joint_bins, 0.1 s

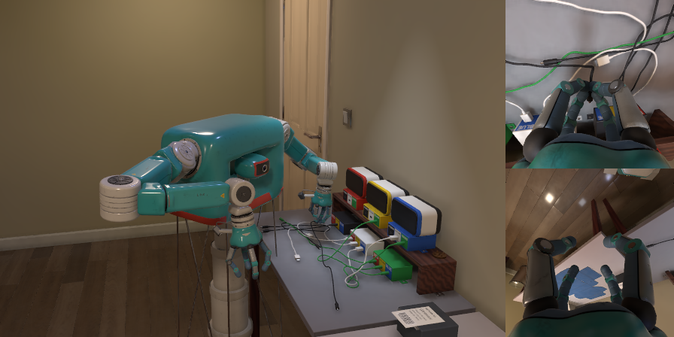R joints 43 84 -45 135 78 -81 10, 347 -332 215, 16 2 -99, 62 78 12, 55, tips 0 -34 123, 34 0 123, 0 34 123, -34 0 123. L joints -12 60 -15 142 57 -104 50, 177 358 90, -15 2 -99, -99 -5 15, 4, tips 0 7 120, 6 0 121, 0 -11 123, -12 0 123. Torso joints 508. Base. Camera 1029 -1261 816, -56 78 -27, 81 58 -1

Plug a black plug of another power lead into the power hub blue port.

128 128 128 128 128 128 128 112 128 128 128 128 128 128 128 128 128 128 128 128 110 132 140 122 122 147 115 0 128 128 128 128 128 128 128 128 128 128 128 128 128 128 128 128
